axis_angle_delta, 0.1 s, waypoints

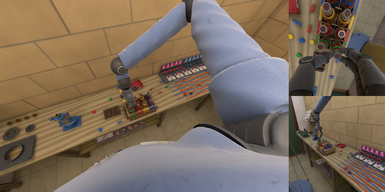R 528 -12 1017, -2 -1 -100, -95 -32 3, 13, tips 0 -20 176, 15 16 178, -15 16 177. Base. Head -15 57. Camera 126 -23 1724, 52 -14 -84, -26 -97 0

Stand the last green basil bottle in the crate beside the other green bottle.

position: 0.0 0.0 -1.2; rotation: 0.53 -0.84 0.09 0.2; gripper: 0.1; thumb: 0.0 1.8 -0.8; index: 0.0 -1.7 -0.7; middle: 0.0 -1.3 -0.6
base: 0.0 0.1 0.0
head: 0.2 -0.1
